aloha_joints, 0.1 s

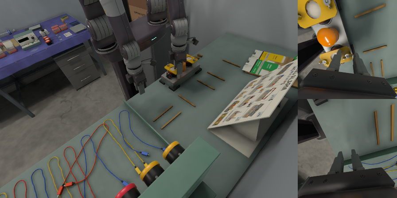R joints 3 10 39 114 1 17 95, 341 -203 101, 0 0 -100, 99 -14 0, 27. L joints -27 20 33 98 0 29 -92, 384 26 112, -1 1 -100, 87 -49 -1, 37. Torso joints 766. Base. Camera 807 -448 618, -56 34 -75, 64 76 -13
[-0.466, 0.350, 0.575, 1.712, -0.005, 0.513, -1.613, 0.40, 0.051, 0.167, 0.689, 1.994, 0.012, 0.294, 1.651, 0.28, 0.766, 0.000, 0.000, 0.000]

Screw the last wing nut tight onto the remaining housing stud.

[-0.464, 0.350, 0.576, 1.712, 0.003, 0.511, -1.149, 0.40, 0.051, 0.167, 0.689, 1.994, 0.012, 0.293, 1.651, 0.28, 0.766, 0.000, 0.000, 0.000]
